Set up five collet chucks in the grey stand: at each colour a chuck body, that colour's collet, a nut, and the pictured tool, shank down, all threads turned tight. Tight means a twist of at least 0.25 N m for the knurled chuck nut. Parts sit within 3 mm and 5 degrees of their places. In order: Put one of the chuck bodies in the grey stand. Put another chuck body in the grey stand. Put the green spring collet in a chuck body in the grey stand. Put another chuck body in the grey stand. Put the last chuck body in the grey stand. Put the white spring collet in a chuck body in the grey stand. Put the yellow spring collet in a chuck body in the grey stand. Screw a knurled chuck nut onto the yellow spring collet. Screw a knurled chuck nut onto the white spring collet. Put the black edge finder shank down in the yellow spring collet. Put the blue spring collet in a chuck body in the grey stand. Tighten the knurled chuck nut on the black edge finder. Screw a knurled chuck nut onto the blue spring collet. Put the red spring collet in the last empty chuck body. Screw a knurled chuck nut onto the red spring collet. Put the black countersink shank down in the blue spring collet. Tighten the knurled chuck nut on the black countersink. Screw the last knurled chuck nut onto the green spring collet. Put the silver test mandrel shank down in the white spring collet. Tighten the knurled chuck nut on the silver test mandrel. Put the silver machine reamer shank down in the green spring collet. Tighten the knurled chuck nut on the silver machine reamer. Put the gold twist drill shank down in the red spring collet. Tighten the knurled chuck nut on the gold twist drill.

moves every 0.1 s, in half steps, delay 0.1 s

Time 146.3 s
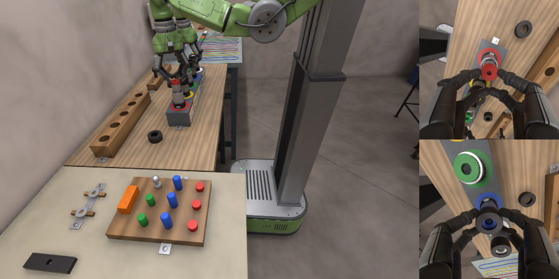C539 R475578484504599510409499541035t519474646i518526646m482523646r482476646e543539499 L466571423499600500403499475026t518521646i518479646m482495641r482507642e539529406

R502494502482464505500t500498500i500502500m500502500r500498500 L502526500
R502496500490420503500t500497500i500502500m500503500r500497500 L502520502t500486495i500520492m500507497r500493497
R502498498498392500500i500502500 Lt500494499i500509498m500503499r500497499
R502500500500384500500t500500499i500501500r500499500 L502502500t500501500i500500501m500499500r500501500
R502500500500384500500t500501500 Li500499501
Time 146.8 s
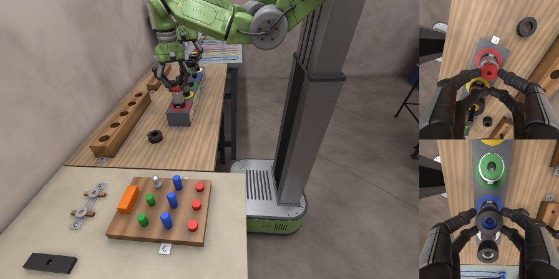C539 R475577484500600500400500495042t519471646i518529646m482527646r482473646e546539500 L466577423498600500403498475026t519521646i518479646m482495642r482507642e540532405

R502500500500384500500t500501500 L502502500500498500500t500501499i500498500m500498500r500502500
R502498500500384500500 L503492486502478500500t500501499i500497500m500498500r500502500
R502498500500386500500m500499500 L502482466502452500500t500504500i500495500m500495501r500505501
R502498500500386502500m500500499 L491476448500426500500t500508500i500492500m500483503r500515503
R502500500500384502500t500499500m500502500r500498500 L479482439500408498500t500502501i500498501m500486504r500512504
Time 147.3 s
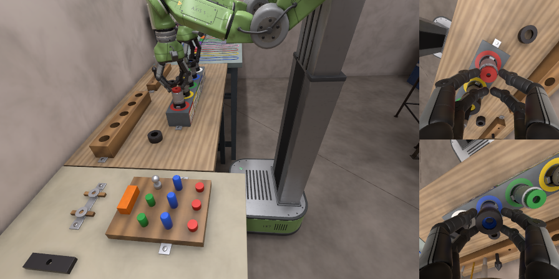C539 R474577484500600500454500411041t519472646i518529646m482527646r482473646e547534501 L466576420498600501409499459033t519524646i518476646m482492642r482510642e540531405

R502498500500384500500 L463492440500398498500t500505500i500495500m500483503r500515503
R502498500500384500500i500501500 L449500447500396500500t500503500m500487502r500511502
R500500500500384500500t500499500 L445516455500404500500r500509501
R500500500500384500500r500499500 L452534463500414500500i500498500
R502500502500384500500 L460558462498420500500
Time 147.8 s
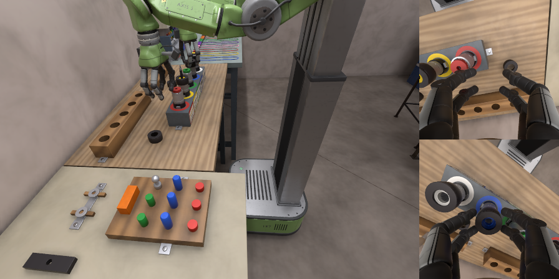C539 R474577484500600500554500416043t519471646i518529646m482529646r482471646e548529501 L455575405500600501472501404046t519531646i518469646m482471646r482529646e531526404

R504498502500384502500 L464574456498420500500
R504498500500384502500e504494500 L475582451498420502500r500501500e478512495
R504498498500384500500 L485580451498424502500m500499500
R502500500500384500500 L496566458498440502500
R502500502500384500500 L500546470500456502500
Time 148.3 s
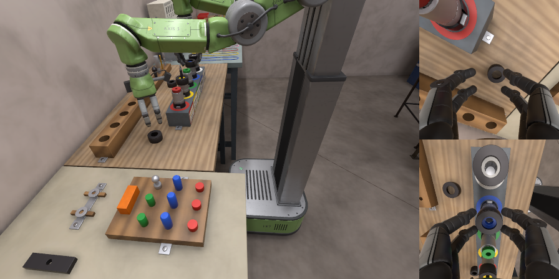C539 R474577484500600500600500504044t519470646i518530646m482529646r482470646e549526501 L447593394501600500543500410047t519532646i518468646m482469646r482532647e523528402

R502498502500386502500 L503526484500476502500
R504498502500386502500m500501500
R502500500500384500500
R502500500500384500500 Le502516502
R502498500500384500500
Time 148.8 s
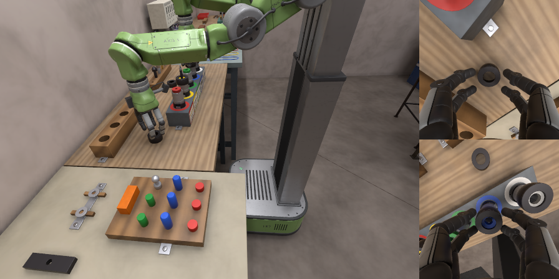C539 R475577484500600500547500588044t519470646i518530646m482530646r482470646e549521501 L447600389500600500560500420047t519532646i518468646m482468646r482532647e523530401

R502498502500388500500
R502498502500422500500
R502500500500466500500
hold
hold
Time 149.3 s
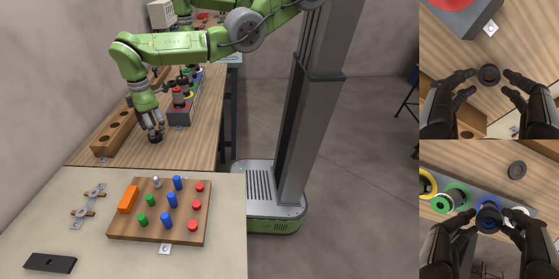C539 R475577484500600500472500596044t519470646i518530646m482530646r482470646e549521501 L447600389500600500560500420047t519532646i518468646m482468646r482532647e523532401

R502500502498498500500t500501500i500499500m500499500r500501500e500510500 L502516500e498498500
R502500502498496500500t500504500i500495500m500496500r500504500e500508500 L502534500t500498500i500503500m500502500r500497500e498512500
R502498502 L502538500t500492500i500505500m500508500r500495500
R502498502500506500500t500504500i500495500m500496500r500504500 L502528500t500490500m500510500r500495500
R502498500500546500500t500504500i500495500m500496500r500504500 L504514500t500496500i500505500m500504500r500495500
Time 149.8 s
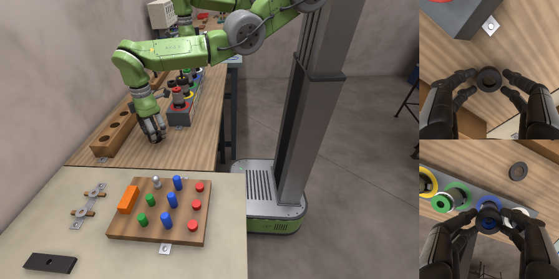C539 R475577484500600499470501596037t519473646i518526646m482527646r482473646e549522501 L447605389500600500560500420043t519529646i518470646m482470646r482530647e522534401

R504500500502588500500t500499500i500499500m500496500r500499500 L504504500t500502500i500505500m500499500r500495500
R504500502502612500500t500505499i500493498m500493498r500507498 Lt499500500i500501500m500501500r500498500
R502500502500616500500t500511496i500484494m500485495r500516495 Lt500492498i500508498m500510498r500492498
R502500500500616500500t500517494i500477491m500479492r500524492 Lt500486496i500517494m500519494r500483494
R502498500500616500500i500479492 L502496500500498500500t500483494i500524491m500525491r500477491
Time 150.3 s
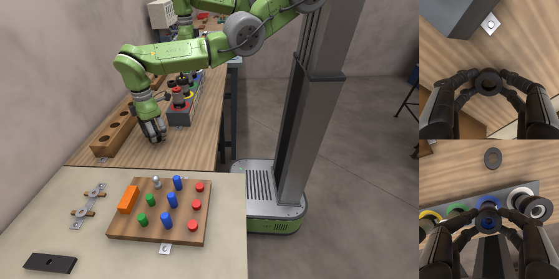C539 R475577484500600500542500591033t519475646i518523646m482523646r482475646e549526501 L447607389500600500560500420035t518525646i518474647m482474646r482525647e522534401

R502498500500616500500 L500478502500496500500r500478492
R502498502500616500500r500521492 L498452506500490500500i500521493m500522492
R502498502500616500500 L497430518500468500500
R502498502500616500500m500480493 L496418530500444500500
R502498502500616500500 L502420542500422500500
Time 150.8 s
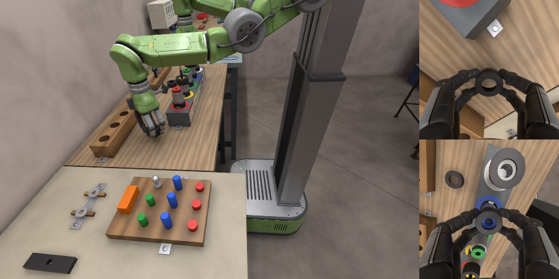C539 R475578484500600500600500510031t519476645i518523646m482523645r482476646e548532501 L446599391500600500568500427031t519523646i518476646m482477646r482523646e523531401

R502498502500616500500 L513426549500408500500
R502498502500616500500 L527432553500400500500
R502498502500616500500 L535432550500396500500
R502498502500616500500 L541434546502394500500
R502498502500616500500 L542438544502394500500
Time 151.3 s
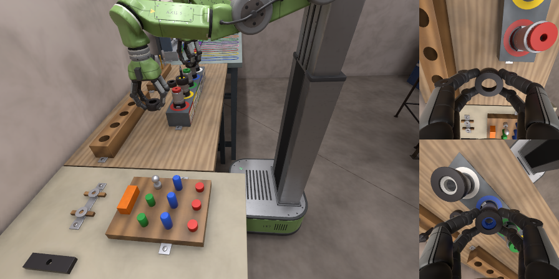C539 R474578484500600500559500419031t519476645i518523646m482523645r482477646e547538500 L450581402499600499600501499031t519523646i518476646m482477646r482523646e528520404

R502498502500616500500 L544450542502394498500
R502498502500616500500e504480502 L544464542500394498500e520540505
R504498502500616500500e508470502 L546478540500394498500e522540503
R504498502498616500500 L546490538500398500500e530516500
R504498502498616500500e498500500 L542504534502410500500e530504498
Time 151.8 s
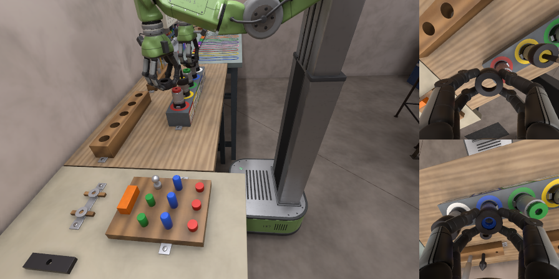C539 R474578484500600500450500413031t519476645i518523646m482523645r482477646e547538500 L462569414500600499551501586031t519523646i518476646m482477646r482523646e538525405

R504498502500616500500e500492500 L532510528502428500500e522506499
R502498500500614500500e502490500 L519506517500458498500e510504499
R502498500500614500500 L508504506500484498500
R504498502500616500500
R504498500500608500500e496512500
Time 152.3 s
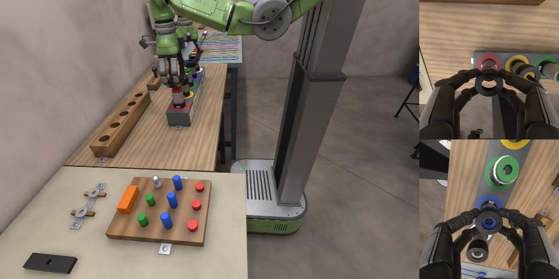C539 R474578484500600500401500489031t519476645i518523646m482523645r482477646e546538500 L467571419500600499511501599031t519523646i518476646m482477646r482523646e541526405

R504498500500570500500
hold
hold
hold
R504498500498502500500t499507498i500489497m500489497r500511497 L506510500
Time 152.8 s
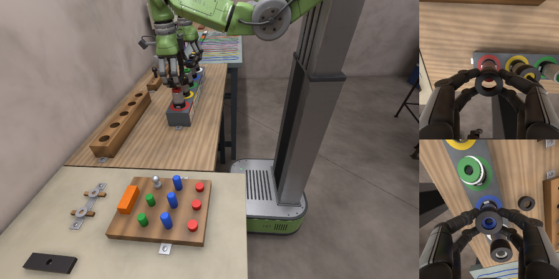C539 R474578484500600500408500540031t519476645i518523646m482523645r482477646e546540500 L467571418500600500511500599031t519523646i518476646m482477646r482523646e541526405

Rt500499500i500499500m500499500r500501500 L506524500
R504496502500502500500i500501500m500501500r500499500 L506528500
R502496502500494500500t500499500i500501500m500501500r500498500 L502524500
R502496500500454500500t500498500i500501500m500501500r500498500 L502520500
R502496500500410500500t500497500i500502500m500502500r500498500 L502516500500508502500
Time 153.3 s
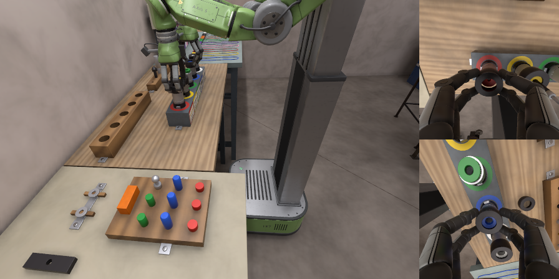C539 R474577484500600500407500537036t519474646i518526646m482525646r482474646e546539500 L467577418500600500511500599031t519523646i518476646m482477646r482523646e542529405

R504498500500388500500r500498500 L504508500500546502500
R502500500500384500500t500499500r500499500 L504502500500590500500i501521493m501522492r501480493
R502500500500384502500 L504502500500612498500e494522500
R502500500500384502500t500501500e508476502 L502502500500616500500
R502498500500384500500t499500500i500501500m500501500r500499500 L504500500500616500500
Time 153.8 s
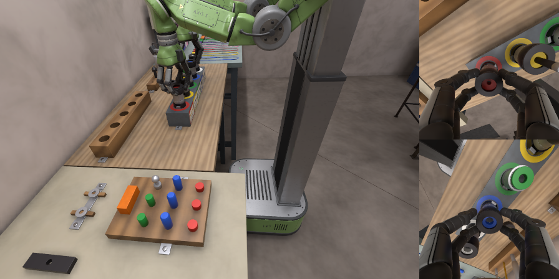C539 R475577484500600500419500442040t519472646i518528646m482527646r482472646e547535501 L467578418500600500567500574031t519523646i518476646m482477646r482523646e541533405

R502498500500384500500 L504500500500616500500
R502500500500386500500t500499500 L502502500500616500500
R502498500500386502500i500501500m500501500r500499500 L502500500500616500500
R502498500500384502500m500501500e504492500 L504500502498616500500e498504500
R502498500500384500500t500499500i500501500m500502500r500499500e504484500 L504500502498616500500
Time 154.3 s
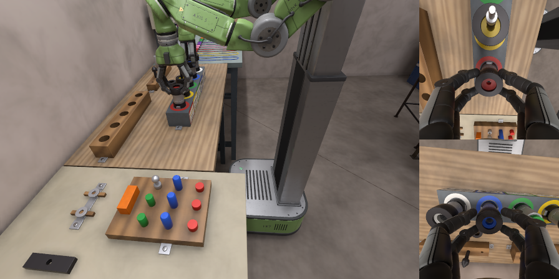C539 R474577484500600500509500400042t519471646i518529646m482528646r482471646e548530501 L467578418500600500598500479031t519523646i518476646m482477646r482523646e540537405

R502498500500384500500 L502500502500616500500
R502500502500384500500t499499500e502492500 L502500500500616500500
R502500502500384502500t500499500 L504500500500616500500
R504498502500384502500t500499500 L504500502498616500500
R502496500500384502500t500500501 L504500502498616500500t499485495i501521493m501522492r501480493
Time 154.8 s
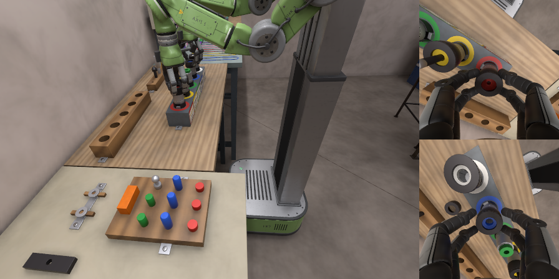C539 R474577484500600499595500467044t519470646i518530646m482530646r482471646e549526501 L467578418499600500522500402031t519523646i518476646m482477646r482523646e539541405

R504500500502384500500 L504500500500616498500i501521493m501522492r501480493
R502500500502384500500 L504500500500616498500i501520493m501522492r501480493
R504498500500386500500e494526498 L504500500500616500500i501520493m501522492r501480493e508474500
R502498500498386500500 L504500500500616500500i501520493m501522492r501480493
R502498500500384502500e498518500 L504500500500618500500i501520493m501522492r501480493
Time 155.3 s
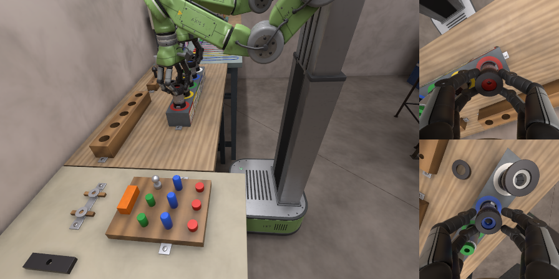C539 R474577484500600500583500556043t518470647i518530646m482530646r482471646e549525501 L467578418500600500435500424031t519523646i518476646m482477646r482523646e539541405

R504500500500384500500 L504500500500618502500i502520493m501522492r502480493
R504498500500384500500 L504500500500616500500i502520493m502522492r502480493
R502496500500384500500 L504500500500616500500i502520493m502522492r502480493
R502500500500390502500 L504500500500616500500i502520493m502522492r502480493
R502498500500430502500e496520498 L504500500500616500500i502520493m502522492r502480493e510470499
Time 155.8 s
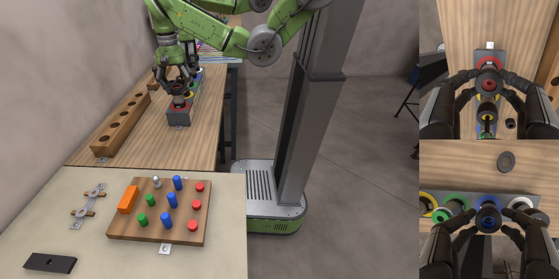C539 R475577484500600500493500600043t518470647i518530646m482530646r482471646e549525501 L467578418500600500402500519031t519523646i518476646m482477646r482523646e538544405

R504500500500474500500e496530500 L504500500498608500500i502520493m502522492r502480493e514464497
R502498500 L504500500500570502500i502520493m502522492r502480493
R502500500500500500500 L504498500500528500500i502520493m502522492r502480493
R502498500 Li502520493m502522492r502480493
Li502520493m502522492r502480493
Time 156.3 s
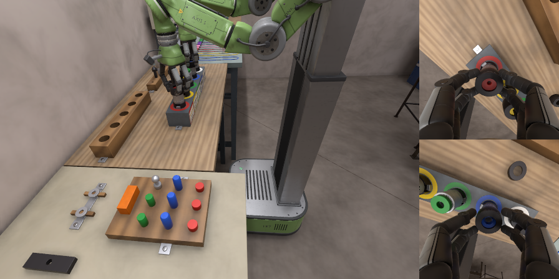C539 R474577484500600500472500596043t518470647i518530646m482530646r482471646e549527501 L467578418500600500432500573031t519523646i518476646m482477646r482523646e540539405

Rt500503500i500498500m500498500r500502500 L504500500t499488496i501515495m501517494r501485495
R502498500500498500500t500505500i500495500m500496500r500504500 L504500500500502500500t500496499i500505499m500506499r500495499
R502500500500496500500t500505500 Lt500501500i500499500m500499500r500501500
Rt500505500i500495500m500496500r500504500 L502494500500502500500t500501500i500499500r500501500
R502500500500506500500t500500499i500500501m500496501r500504501 L502490500500494500500t500501500i500498500m500498500r500501500
